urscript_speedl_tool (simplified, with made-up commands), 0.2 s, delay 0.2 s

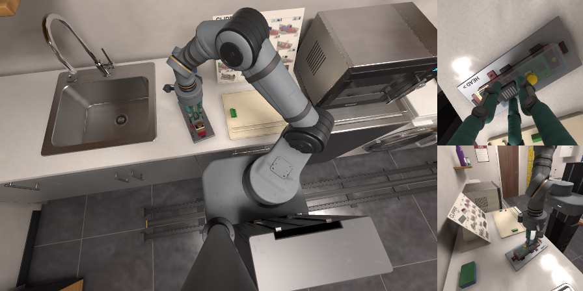R -111 696 426, 0 100 0, -51 0 86, 31. Base. Camera 767, 0 93 36, 100 0 0

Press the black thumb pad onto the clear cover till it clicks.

speedl(in_tool([0.001, 0.000, 0.028, 0.00, 0.00, 0.00]), a=5)
rq_move(255)
set_base([0.000, 0.000, 0.00])
